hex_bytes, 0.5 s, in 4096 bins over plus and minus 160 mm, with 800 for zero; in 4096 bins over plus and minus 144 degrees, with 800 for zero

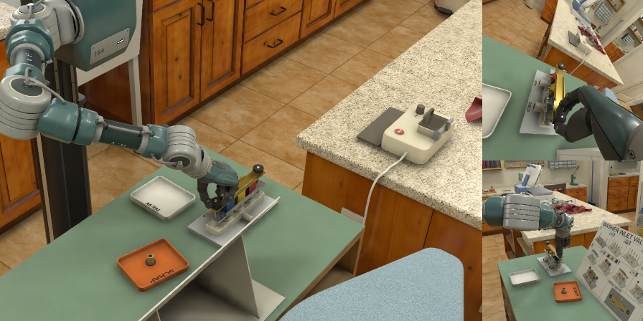R -1 1086 1310, -1 100 1, 84 0 54, 18, tips 14 30 124, 24 63 125, 6 63 126, -10 41 57, -21 41 52. Base. Camera 2045, 3 59 80, 100 -5 0

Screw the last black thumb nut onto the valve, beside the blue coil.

8178097FF7FC804992F6D8008008008007EF7FB8008008008068117ED800800800800800800
